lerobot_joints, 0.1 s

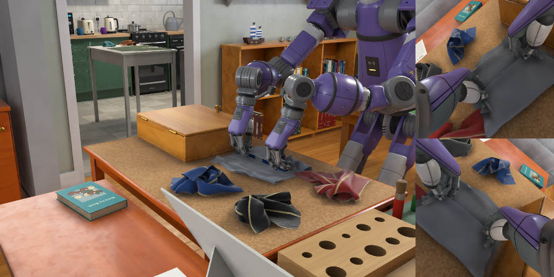R joints 67 10 -39 69 30 -87 24, 550 -62 814, -42 0 -91, 90 14 -42, 0, tips 18 68 116, 21 78 125, 5 39 121, -13 58 122. L joints 63 11 -32 72 27 -89 20, 549 92 814, -42 0 -91, -90 14 42, 0, tips 19 -60 120, 21 -78 125, 4 -43 124, -12 -59 122. Torso joints 454. Base. Camera 1370 905 1239, -53 -79 -30, -83 56 -1
{"right_j1.pos": 66.5, "right_j2.pos": 9.8, "right_j3.pos": -38.6, "right_j4.pos": 68.9, "right_j5.pos": 30.2, "right_j6.pos": -87.1, "right_j7.pos": 24.1, "right_grip.pos": 0, "right_thumb_x.pos": 17.8, "right_thumb_y.pos": 67.7, "right_thumb_z.pos": 116.0, "right_index_x.pos": 20.8, "right_index_y.pos": 77.7, "right_index_z.pos": 125.2, "right_middle_x.pos": 4.7, "right_middle_y.pos": 39.3, "right_middle_z.pos": 120.8, "right_ring_x.pos": -12.7, "right_ring_y.pos": 58.0, "right_ring_z.pos": 121.8, "left_j1.pos": 63.4, "left_j2.pos": 10.9, "left_j3.pos": -32.2, "left_j4.pos": 71.5, "left_j5.pos": 27.4, "left_j6.pos": -89.2, "left_j7.pos": 19.6, "left_grip.pos": 0, "left_thumb_x.pos": 18.7, "left_thumb_y.pos": -60.3, "left_thumb_z.pos": 119.6, "left_index_x.pos": 20.8, "left_index_y.pos": -78.2, "left_index_z.pos": 125.3, "left_middle_x.pos": 4.2, "left_middle_y.pos": -43.5, "left_middle_z.pos": 123.5, "left_ring_x.pos": -12.4, "left_ring_y.pos": -59.1, "left_ring_z.pos": 121.7, "t1.pos": 454.2, "forward.pos": 0.0, "left.pos": 0.0, "turn_left.pos": 0.0}

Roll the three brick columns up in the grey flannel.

{"right_j1.pos": 66.5, "right_j2.pos": 9.8, "right_j3.pos": -38.6, "right_j4.pos": 68.9, "right_j5.pos": 30.2, "right_j6.pos": -87.1, "right_j7.pos": 24.1, "right_grip.pos": 3, "right_thumb_x.pos": 15.8, "right_thumb_y.pos": 36.7, "right_thumb_z.pos": 124.0, "right_index_x.pos": 20.8, "right_index_y.pos": 67.7, "right_index_z.pos": 125.2, "right_middle_x.pos": 2.7, "right_middle_y.pos": 63.3, "right_middle_z.pos": 125.9, "right_ring_x.pos": -12.7, "right_ring_y.pos": 67.0, "right_ring_z.pos": 121.7, "left_j1.pos": 63.4, "left_j2.pos": 10.9, "left_j3.pos": -32.2, "left_j4.pos": 71.5, "left_j5.pos": 27.4, "left_j6.pos": -89.2, "left_j7.pos": 19.7, "left_grip.pos": 10, "left_thumb_x.pos": 15.7, "left_thumb_y.pos": -36.2, "left_thumb_z.pos": 123.6, "left_index_x.pos": 20.8, "left_index_y.pos": -69.2, "left_index_z.pos": 125.3, "left_middle_x.pos": 4.2, "left_middle_y.pos": -62.5, "left_middle_z.pos": 125.5, "left_ring_x.pos": -12.4, "left_ring_y.pos": -67.1, "left_ring_z.pos": 121.7, "t1.pos": 454.2, "forward.pos": 0.1, "left.pos": 0.0, "turn_left.pos": 0.0}
